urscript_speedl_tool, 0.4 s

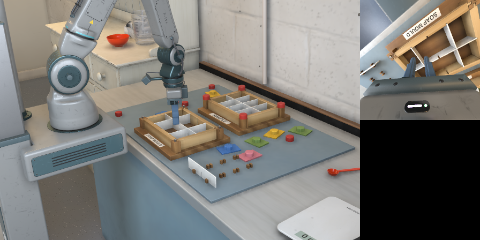R -48 639 1502, 1 100 0, -4 0 100, 21. Base. Camera 742, -2 39 92, 100 5 0

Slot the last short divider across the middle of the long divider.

speedl(in_tool([-0.076, -0.235, 0.029, 0.00, 0.01, 1.20]), a=5)
rq_move(206)
set_base([0.000, 0.000, 0.000])
